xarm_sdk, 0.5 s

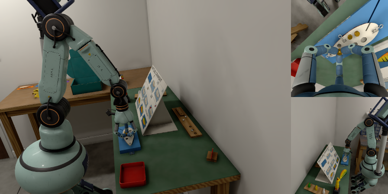R 275 -45 47, 1 0 -100, 93 37 1, 8, tips 0 -13 132, 11 6 132, -9 5 132. Base. Camera 238 -938 625, 15 91 -40, 97 -21 -10
arm.set_servo_cartesian([275.1, -45.4, 46.8, 179.6, 0.1, 111.6])
arm.set_gripper_position(47)
arm.move_thumb(0.0, -12.5, 131.8)
arm.move_index(11.3, 5.9, 132.2)
arm.move_middle(-9.4, 4.8, 132.2)
base.move(0.0, 0.0, 0.0)

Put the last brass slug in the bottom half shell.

arm.set_servo_cartesian([271.5, -43.1, 36.8, 179.8, -0.1, 111.6])
arm.set_gripper_position(0)
arm.move_thumb(0.0, -10.1, 130.5)
arm.move_index(7.9, 3.3, 130.1)
arm.move_middle(-6.3, 2.8, 130.2)
